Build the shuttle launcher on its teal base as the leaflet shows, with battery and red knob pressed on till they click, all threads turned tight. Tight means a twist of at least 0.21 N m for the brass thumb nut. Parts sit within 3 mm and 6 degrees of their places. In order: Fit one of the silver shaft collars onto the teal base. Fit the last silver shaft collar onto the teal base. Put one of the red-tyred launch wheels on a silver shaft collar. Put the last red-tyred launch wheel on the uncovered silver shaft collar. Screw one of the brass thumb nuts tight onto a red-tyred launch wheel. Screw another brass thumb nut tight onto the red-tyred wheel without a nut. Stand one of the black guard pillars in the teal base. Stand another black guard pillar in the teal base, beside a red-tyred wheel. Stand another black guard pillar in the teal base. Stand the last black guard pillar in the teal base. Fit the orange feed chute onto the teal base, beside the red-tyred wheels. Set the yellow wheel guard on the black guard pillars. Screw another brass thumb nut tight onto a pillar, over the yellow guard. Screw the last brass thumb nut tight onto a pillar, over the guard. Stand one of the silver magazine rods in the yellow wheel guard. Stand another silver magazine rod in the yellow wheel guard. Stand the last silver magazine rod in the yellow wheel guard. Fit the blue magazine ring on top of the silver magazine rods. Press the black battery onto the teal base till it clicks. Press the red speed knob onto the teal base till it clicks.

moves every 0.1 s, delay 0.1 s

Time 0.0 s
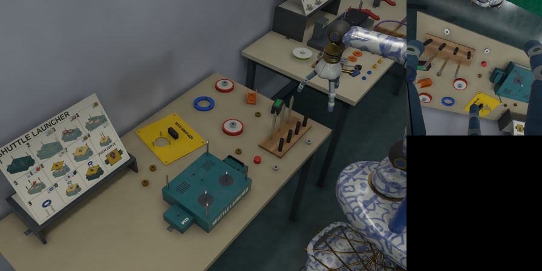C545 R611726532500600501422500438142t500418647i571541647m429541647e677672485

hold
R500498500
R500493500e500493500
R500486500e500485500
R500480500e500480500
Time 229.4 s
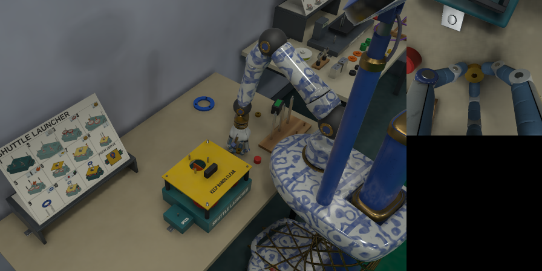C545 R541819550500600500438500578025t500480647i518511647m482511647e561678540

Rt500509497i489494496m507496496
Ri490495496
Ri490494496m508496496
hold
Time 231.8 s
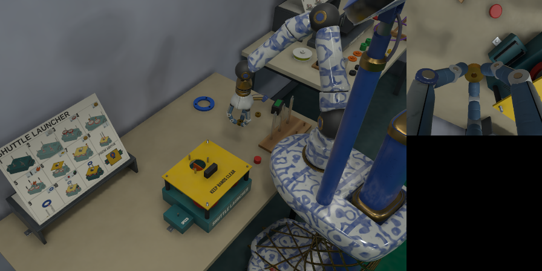C545 R539774548499600501461500408022t500481647i516510646m483510646e599656541

R480495487500462500500
R478498485500463500500
R477500485500463500500e488516514
R477500485500463500500e487518514
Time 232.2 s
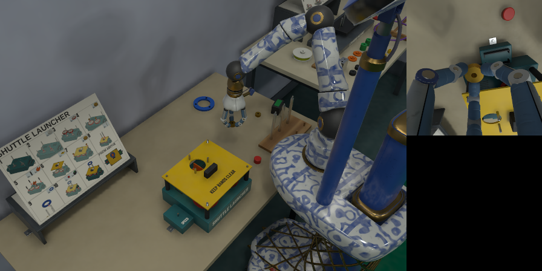C545 R530772543500600501519501402022t500481647i516510646m483510646e597660545

R477500486500463501500
R477500485500463501500
R477500484500463500500
R477500485501463500500
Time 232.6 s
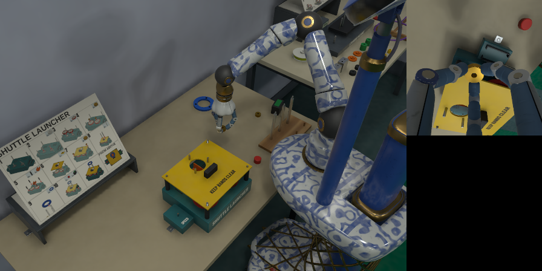C545 R520772536500600501570501428022t500481647i516510646m483510646e590668550

R478500486501465501500
R480500487500468500500
R483501489500473500500
R486503491500478501500
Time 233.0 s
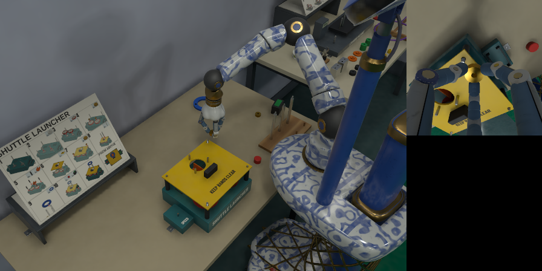C545 R510772530500600501596500473022t500481647i516510646m483510646e582675552

R492506495500487501500
R497507497500494500500
R499505499500497500500
Rt499510495i486491492m511496495
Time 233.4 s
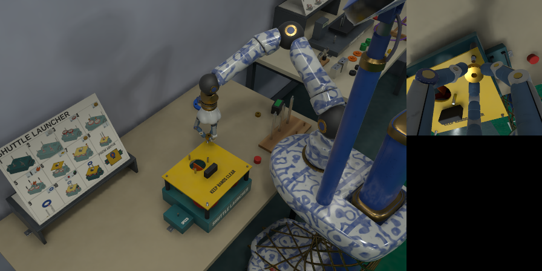C545 R507775528500600501600500490022t500481647i516510646m483510646e577679552

hold
hold
hold
R500501501
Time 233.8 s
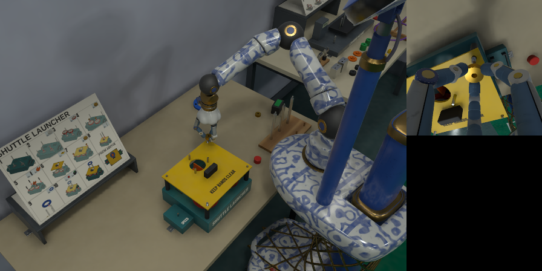C545 R507775528499600501600501491022t500482646i516510646m483510646e577679552

R499503503501500501500e500504503
R499504503
R499504502
R499504502501500500500
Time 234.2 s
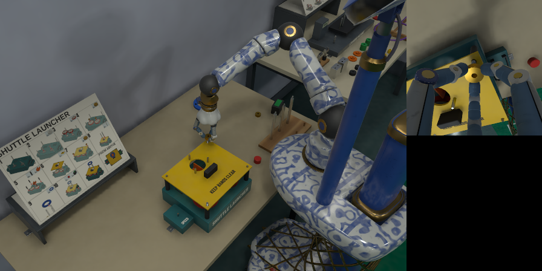C545 R506776529499600502600502491022t500482646i516510646m483510646e577680553

R499504502
R500504501
R500504500t499509496
R500504500
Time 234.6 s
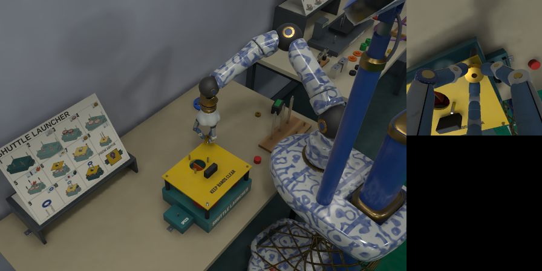C545 R506778530499600503600502491022t500482646i516510646m483510646e576681553

R500505500
R500505500
R500505500
R500504500
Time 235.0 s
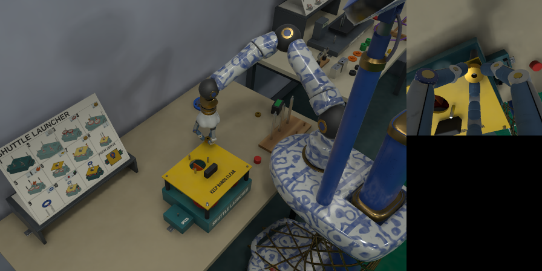C545 R506781530499600503600502491022t500481646i516510646m483510646e575682554

R500503500
R500502501
hold
R500500500
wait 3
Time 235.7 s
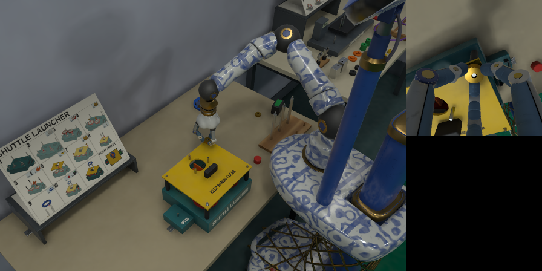C545 R506782530499600503600502491022t500481646i515510646m483510646e575683554

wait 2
R501500501500510501500
R501500501500522501500t499509497i486492493m510496497
R500500501499537500500
R500500501499549500500
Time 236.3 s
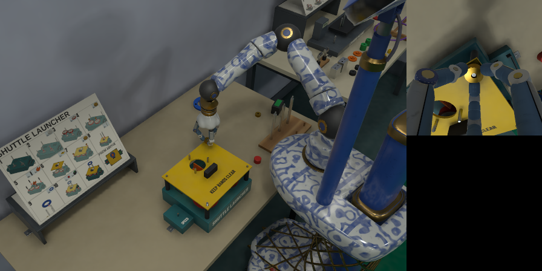C545 R506781530498600503595503468022t500481646i515510646m483510646e575681553

R500501500499554500500e495490490
R500501500499555500500t499508496i487492493m511495495
R500501500499556500500
R500501500499556499500t499508496m509496496
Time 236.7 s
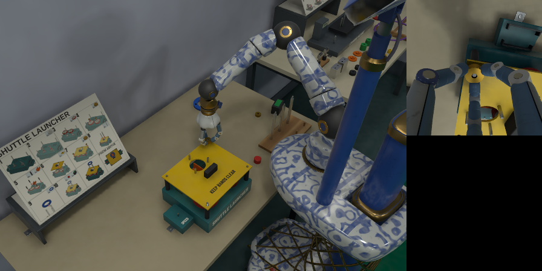C545 R506782530499600501540502408022t500482646i515510646m483511647e573676548

R500501501499555499500t499508497e494491489
R500501501500556500500t499508497m509496496
R500501500500556500500t499507497
R500501500500555499500t499507497m510495496
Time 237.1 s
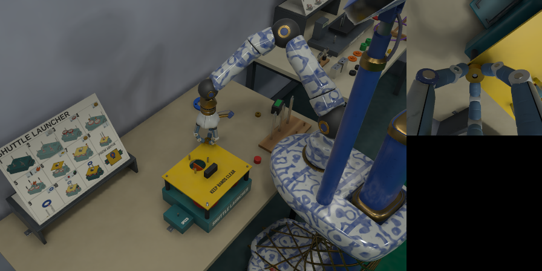C545 R506782530500600500457500410022t500482646i516511646m483511646e570671542

R500501501500556499500e494492485
R500501501500556500500
R500501501500555500500
R500501501500555499500t499507497m509494496
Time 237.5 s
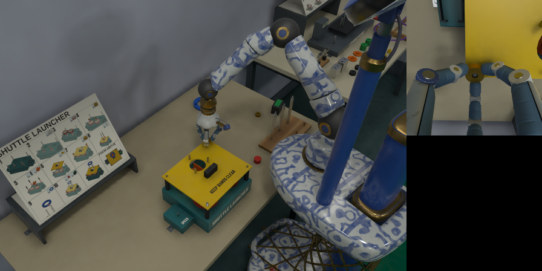C545 R506782529500600500404500474022t500482646i516510646m484512646e568666535

R500501501500555499500
R500501501501555499500e493494485
R500501501501556499500
R500501501500555500500
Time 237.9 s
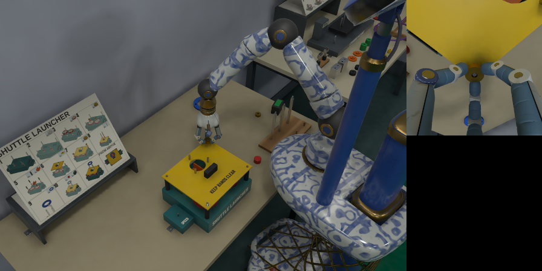C545 R506782529500600500417500556022t500481646i517510646m484511646e565663528

R501501501500555500500
R501501501501555499500
R501501501501555499500
R501501501501555500500t499509496i486495493
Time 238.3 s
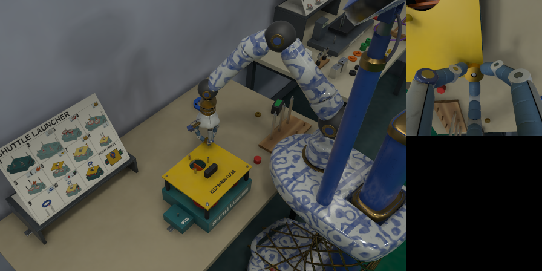C545 R506782529500600500488500599022t500481647i516509646m484510646e562661520

R501501501500555500500
R501501501500555499500e494499487
R501501501501555499500
R501501501501555499500
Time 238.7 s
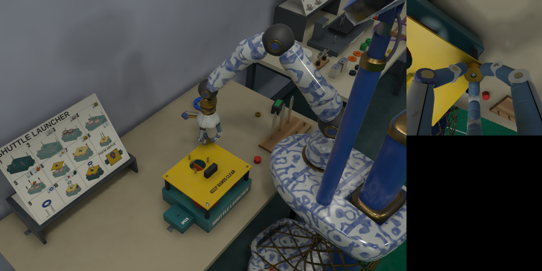C545 R506782530500600499567501575022t500480647i515509646m483509646e559659513

R501501500501556500500
R501501500501555500500
R501501500500555499500t499509496i488494494m508496496
R501502501500555499500e486507468
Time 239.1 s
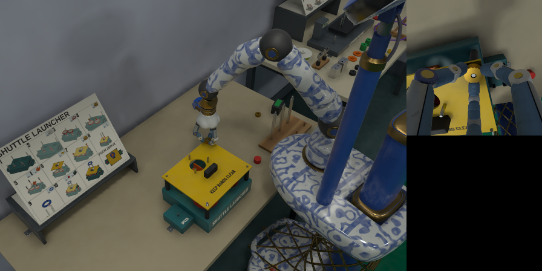C545 R506782530499600500600501498022t500481646i515510646m483510646e556659505

R501502501501549499500e482511458
R501502500501544499500e480516454
R500501501501535500500t499509497m511497496e480521454
R499500500501517500500t499508497m510497497
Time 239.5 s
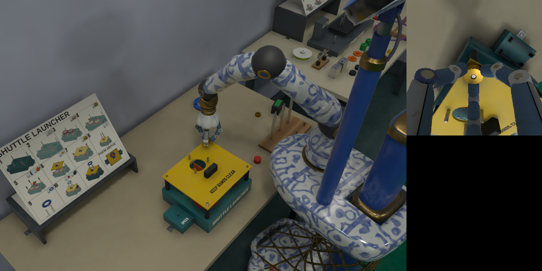C545 R506782530500600500573500432022t500481646i514511645m481510646e549663489

hold
Rt499507497i488492494m511494496
hold
Rt499504499i493495497m506497498e498503497
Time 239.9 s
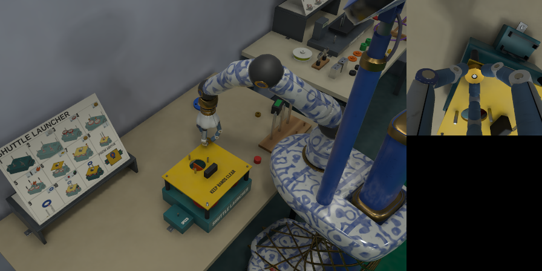C545 R506782530500600501567501426022t500482646i515511646m482511647e547667482

R501501501500498500500t500501500i499500500m501500500
R500502501500487500500t500499500i500501500m499501500e497504496
R500502500500466500500t500499500i501501500m499501500
R500501499500450500500t500498500i502500500m499501500
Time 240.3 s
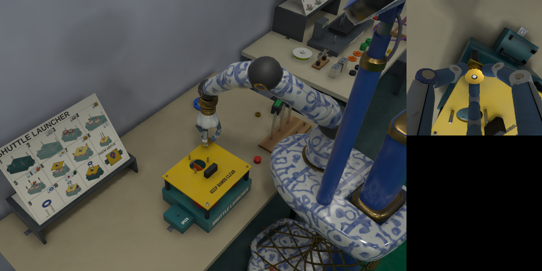C545 R506782530500600501578500437025t500481646i515513646m480511647e546667481

R500500499500445500500t500497499i503500499m498502499
R500500499500445500500t500494500i505501500m496502500
R500500499499446500500i505501500m497501500
R500499499499446500500i504501501
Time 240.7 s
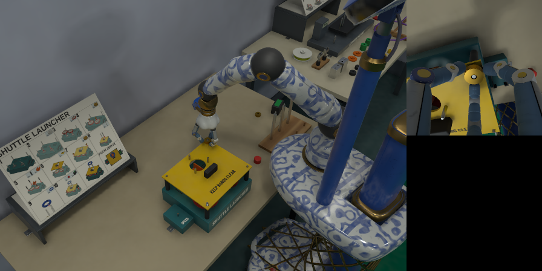C545 R506782529500600501599500517033t500476646i519513646m478513647e549664487

R500499499500446500500i503500501
R501500500500446500500
R501500500499446500500i501500500
R500499500499446500500
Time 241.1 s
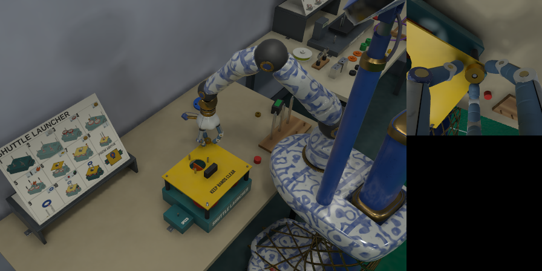C545 R506782529500600501553499585036t500474647i522513647m477513647e552662495

R500499500499445500500
R500500500499445501500
R500500500499446501500
R500499500500446500500
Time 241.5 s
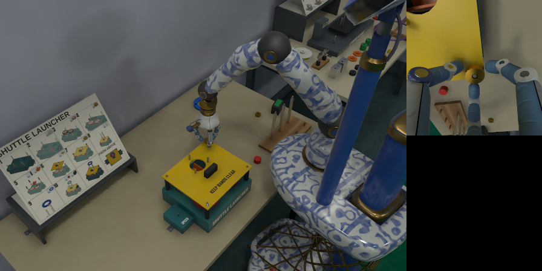C545 R506782529500600500472500596037t500474647i523513647m477513647e555660503

R500500500500445500500
R500500500499446500500
R501500500499445500500
R500500500499445500500
